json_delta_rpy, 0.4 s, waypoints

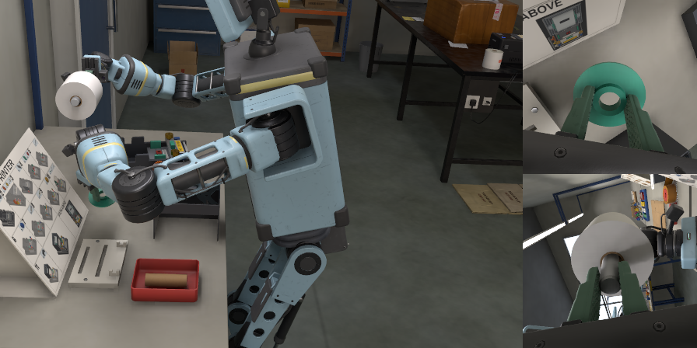R 531 -132 380, 0 100 4, 0 4 -100, 21. L 471 15 120, -1 -39 -92, -59 -74 32, 35. Base. Camera 173 1577 959, -8 -90 -44, -100 6 7

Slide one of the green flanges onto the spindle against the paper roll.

{"right": {"position": {"x": 7.0, "y": 53.7, "z": -6.0}, "rotation": {"roll": 0.7, "pitch": 0.0, "yaw": 0.1}, "grip": 0.00}, "left": {"position": {"x": 22.8, "y": 48.8, "z": 60.0}, "rotation": {"roll": -22.9, "pitch": 9.0, "yaw": 9.3}, "grip": 0.00}, "base": {"forward": 0.0, "left": 0.3, "turn_left": 0.0}}
